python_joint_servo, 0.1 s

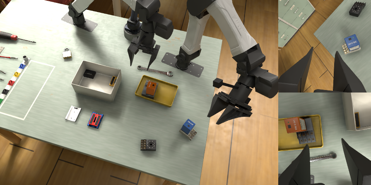R joints 81 41 57 76 112 -113, 238 159 116, 38 3 -92, 20 -98 5, 69. L joints -61 -2 118 39 44 78, 345 506 167, 77 -8 -63, -52 -65 -56, 47. Camera 745 414 904, -43 -22 -87, -47 89 1
right.servo_j([1.408, 0.710, 1.002, 1.329, 1.954, -1.967])
right.gripper.move(0.069)
left.servo_j([-1.073, -0.044, 2.061, 0.677, 0.772, 1.362])
left.gripper.move(0.047)

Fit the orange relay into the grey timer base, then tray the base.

right.servo_j([1.397, 0.624, 1.108, 1.306, 1.954, -1.978])
